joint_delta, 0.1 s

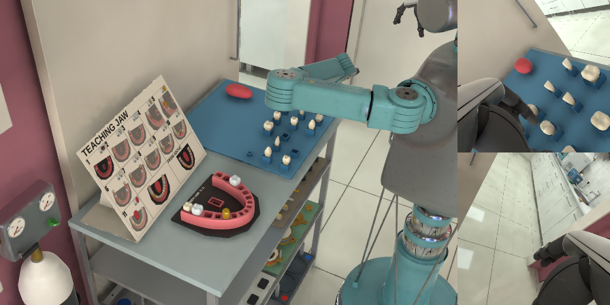R joints 68 74 -28 137 73 -104 61, 400 -330 272, 0 0 -100, 98 -20 0, 96, tips 15 -12 123, 21 106 124, 4 106 125. L joints 99 36 -102 129 48 -88 102, 447 118 114, 0 0 -100, -99 -11 0, 25, tips 15 -19 124, 15 -75 126, 6 -44 74. Torso joints 305. Base. Camera -481 1337 1133, 57 -53 -63, -68 -74 1

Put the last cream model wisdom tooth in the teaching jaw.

R498501500501500502501500t500500500 L473372514414517426599501t500500500i500500499m500500500
